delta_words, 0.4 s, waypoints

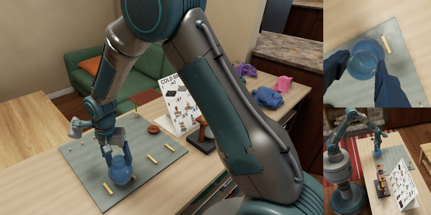R -181 590 519, 0 100 -1, -100 0 2, 54. Base. Camera 713, 0 56 83, 100 0 0

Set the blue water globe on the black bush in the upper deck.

R right 17 up 84 away 12 tipaway 0 close 8 B500500500
